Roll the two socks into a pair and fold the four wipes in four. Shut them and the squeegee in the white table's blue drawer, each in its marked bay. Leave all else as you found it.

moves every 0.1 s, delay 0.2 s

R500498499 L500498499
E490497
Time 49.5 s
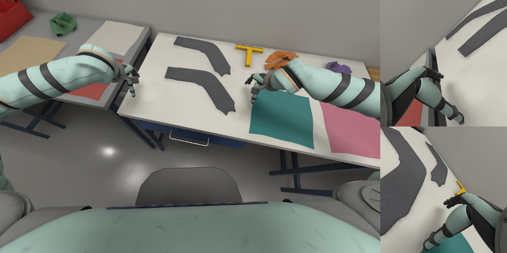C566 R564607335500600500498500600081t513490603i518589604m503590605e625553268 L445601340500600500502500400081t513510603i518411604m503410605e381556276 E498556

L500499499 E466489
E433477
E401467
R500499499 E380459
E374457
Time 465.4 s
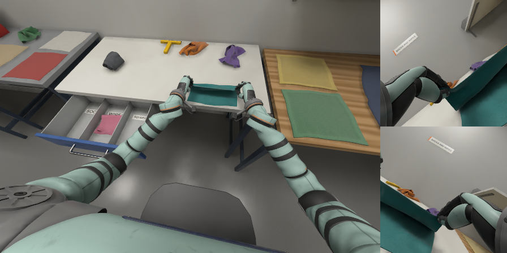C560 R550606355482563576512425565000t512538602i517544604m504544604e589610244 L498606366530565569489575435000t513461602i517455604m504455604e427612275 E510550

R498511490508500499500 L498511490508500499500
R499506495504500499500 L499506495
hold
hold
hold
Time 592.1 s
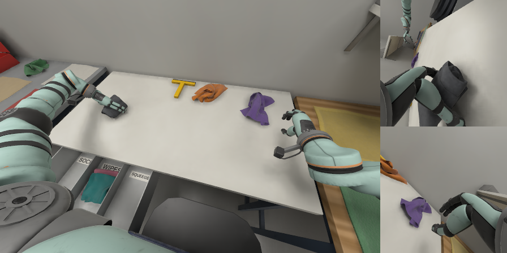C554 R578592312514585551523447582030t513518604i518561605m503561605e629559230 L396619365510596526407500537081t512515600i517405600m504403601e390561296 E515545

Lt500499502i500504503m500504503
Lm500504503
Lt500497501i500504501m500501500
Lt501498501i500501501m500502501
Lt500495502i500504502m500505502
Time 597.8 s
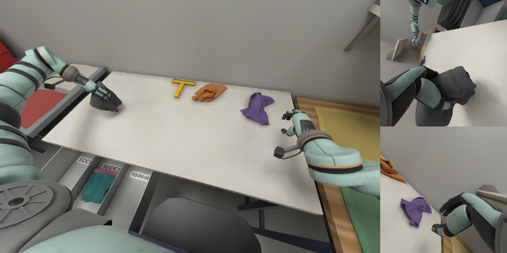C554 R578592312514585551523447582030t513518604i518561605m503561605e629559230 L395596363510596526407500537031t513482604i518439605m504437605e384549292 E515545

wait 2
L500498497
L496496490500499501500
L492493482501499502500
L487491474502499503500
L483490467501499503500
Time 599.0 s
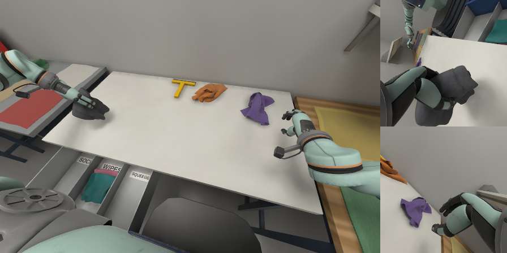C554 R578592313514585551523447582030t513518604i518561605m503561605e630559230 L384592345503596529406492534031t513482604i518439605m504437605e374535273 E515545

L482497467501500504500
L481497467501499504500
L480497467501498503500
L480498467501499504500
L480500466500499505500
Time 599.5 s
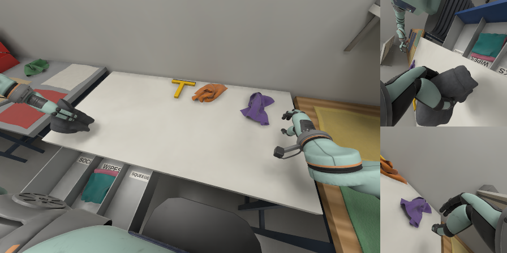C554 R578592313514585551523447582030t513518604i518561605m503561605e629559230 L373591328495595531407485532031t513482604i518439605m504437605e379513264 E515545

L478503464500499505500
L476505463501499505500
L475507462501499505500
L475509462501499505500
L476512465501499505500
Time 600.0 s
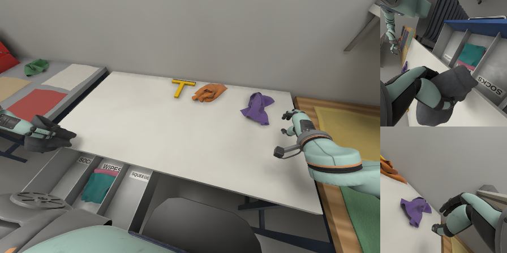C554 R578592313514585551523447582030t513518604i518561605m503561605e629559231 L360593309486593533407476529031t513482604i518439605m504437605e383504259 E515545

L478513469501499505500
L482514474501499505500
L486516479501498505500
L491518486501498505500
L495520492
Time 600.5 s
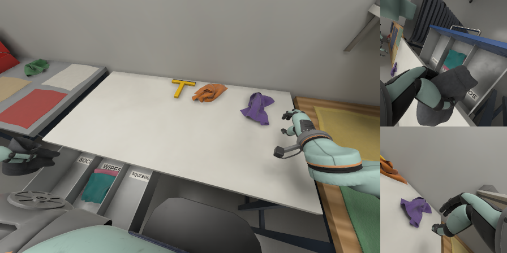C554 R578592313514585551523447582030t513518604i518561605m503561605e630559231 L347600292478591536409467526031t513482604i518439605m504437605e382504256 E515545

L497525496500500502500
L498530497
L499536498
L499539498
L499532498
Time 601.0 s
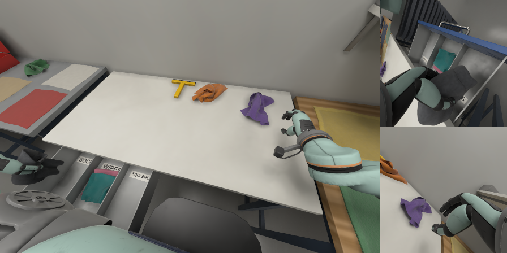C554 R578592313514585551523447582030t513518604i518561605m503561605e629559231 L344614288473589536411463525031t513482604i518439605m504437605e378511258 E515545

L500521498
L501510498
hold
hold
hold
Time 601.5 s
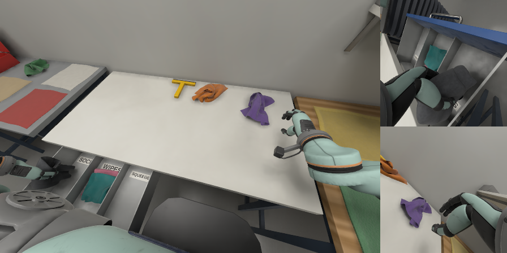C554 R578592313514585551523447582030t513518604i518561605m503561605e630559230 L343630287473589536411463525031t513482604i518439605m504437605e373522261 E515545

hold
hold
hold
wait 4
L501502499
L501506499
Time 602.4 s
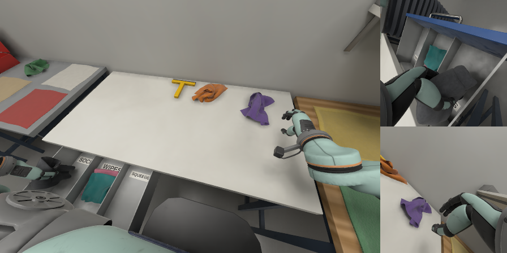C554 R578592313514585551523447582030t513518604i518561605m503561605e629559231 L343630287472589536411462525031t513482604i518439605m504437605e373522261 E515545

L501509499
L501511499
L502512498
L503512498
L506511498
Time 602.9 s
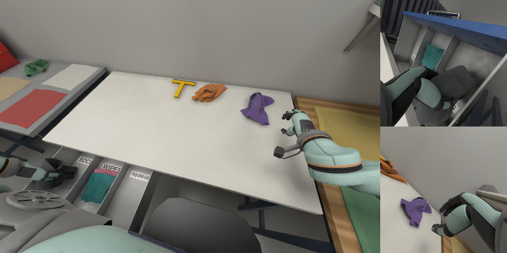C554 R578592313514585551523447582030t513518604i518561605m503561605e629559231 L344634287473589536411462525031t513482604i518439605m504437605e372526262 E515545

L508509497
L510509496
L511510496
L510510497499500498500
L509509497499500497500
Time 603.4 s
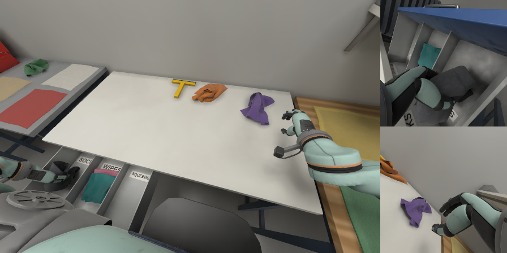C554 R578592313514585551523447582030t513518604i518561605m503561605e630559231 L347641286473589536411462525031t513482604i518439605m504437605e371529263 E515545

L508509497499500497500
L508509497499500497500
L507507497500500497500
L505504498500500498500
L503501498
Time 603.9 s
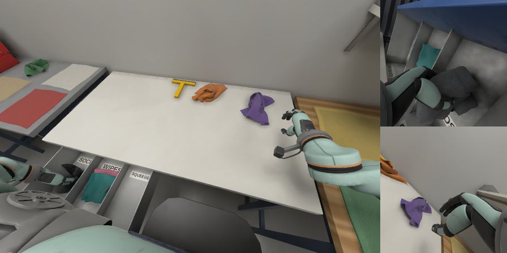C554 R578592313514585551523447582030t513518604i518561605m503561605e630559231 L352647285477591535409467525031t513482604i518439605m504437605e371534265 E515545

hold
hold
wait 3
L498501500499500497500
L496502500499500494500
L494502500499500494500
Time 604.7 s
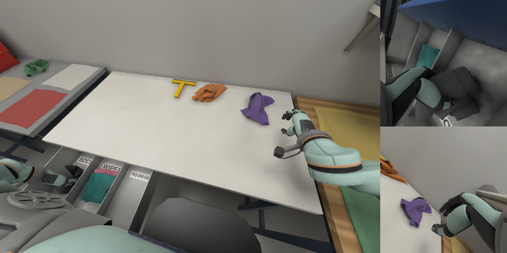C554 R578592313514585551523447582030t513518604i518561605m503561605e630559231 L353649285479591534408469525031t513482604i518439605m504438605e371536265 E515545

L495502500499500495500
L497501500499500497500
hold
hold
hold
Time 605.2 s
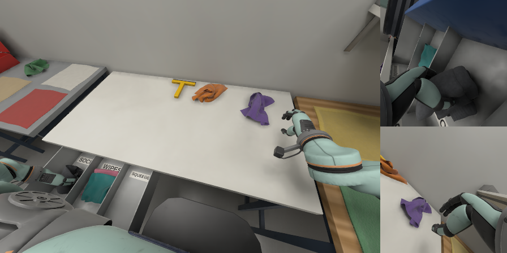C554 R578592313514585551523447582030t513518604i518561605m503561605e630559231 L351651285488594532406479526031t513482604i518439605m504437605e370542266 E515545

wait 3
Lt500503500i500497500m500498500
Lt500508501i500493501m500494501
Lt500510500i500490500m500492500
Lt500509500m500493500
Lt500505500
hold
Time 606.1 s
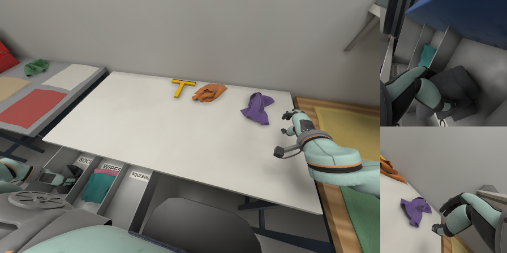C554 R578592313514585551523447582030t513518604i518561605m503561605e629559231 L351651285488594532406479526043t513488604i518432606m503432605e370542266 E515545

hold
Lt500502500i500498500m500498500
L500498500t500504500i500496500m500496500
hold
L500498499t500502500
Lt500502500i500498500m500498500
Lt500504500i500496500m500496500
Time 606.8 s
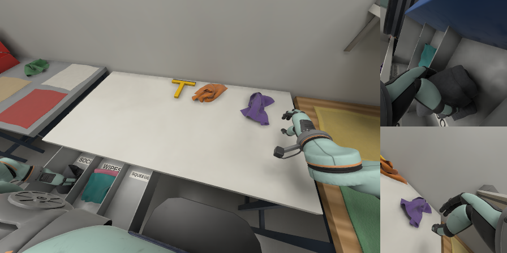C554 R578592313514585551523447582030t513518604i518561605m503561605e630559231 L351651286488594532406479526059t513496604i518425605m503425605e370542266 E515545

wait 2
Lt500502500i499498500m500498500
L500498499t500504500i499497500m500496500
Li500497500
hold
Lt500502500i500498500m500498500
L500497499t500504500i500496500m500496500
Li500497500
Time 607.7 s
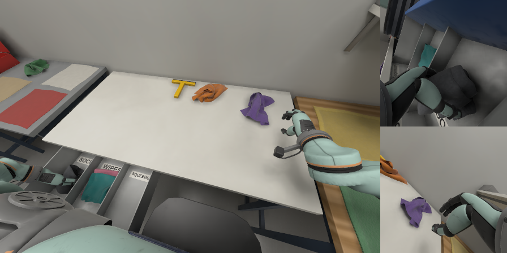C554 R578592313514585551523447582030t513518604i518561605m503561605e630559231 L350651285488594532406479526074t512504604i518417605m503417605e370542266 E515545

hold
Lt500502500i500499500m500498500
hold
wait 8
L500492499t500502500i500498499m500497500
L499486499i500497499
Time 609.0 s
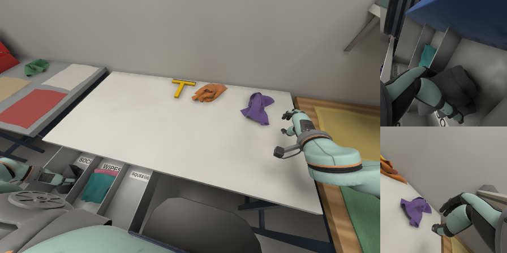C554 R578592313514585551523447582030t513518604i518561605m503561605e630559231 L350650285488594532406479526081t512509604i518413605m503413605e370542266 E515545

L498479499t500505498i500494497m500495498
L498475498t500503499i500495498m500497499
L499473497t500506497i500494496m500495497
L499472497500500499500t500502499i500497498m500499499
L499472498t500505497i500493496m500495497
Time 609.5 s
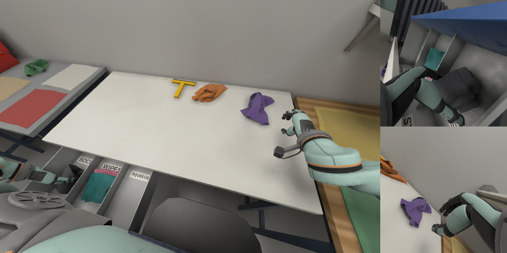C554 R578592313514585551523447582030t513518604i518561605m503561605e630559231 L349641285487594532406479526081t512513602i518411604m503408604e370535265 E515545

L499473498i500493496
L500473498i500493496
L502473499500500499500i500495497
L505473499500500498500
L507473499
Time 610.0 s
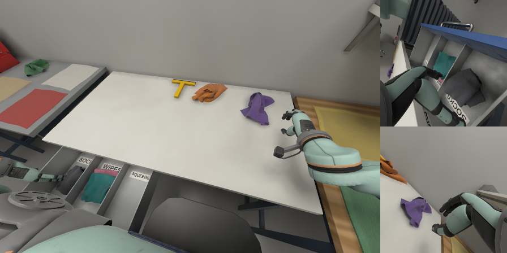C554 R578592313514585551523447582030t513518604i518561605m503561605e630559231 L349627284488594532406479526081t512518599i518406602m503402601e373524262 E515545

L508473499499500498500
L509474499
L508480500500500499500
L506486500
L504492499
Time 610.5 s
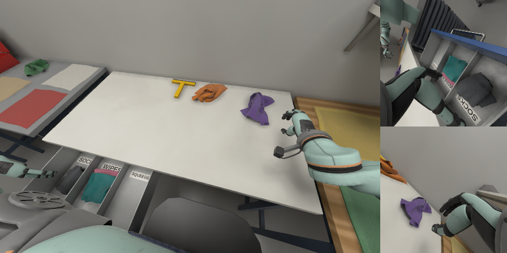C554 R578592313514585551523447582030t513518604i518561605m503561605e629559231 L353613284490595531405482526081t512519599i517406602m503402601e377513259 E515545

hold
L500499499
hold
Li500495497
Lt500499500i500497498m500501500
